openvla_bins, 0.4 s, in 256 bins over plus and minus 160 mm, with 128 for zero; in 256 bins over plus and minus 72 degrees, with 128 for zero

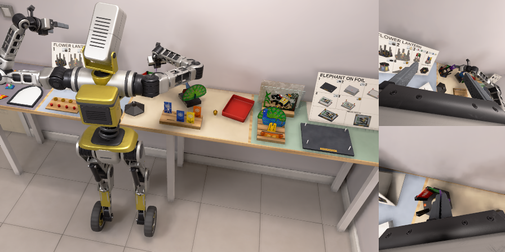R -214 -380 2122, -18 24 96, 96 -17 22, 2. L -684 -509 1739, 50 -9 86, 86 -4 -50, 110. Base. Camera 1376, 3 -73 -69

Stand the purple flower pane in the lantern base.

127 161 160 128 128 128 0 128 128 128 128 128 128 255 128 128 128
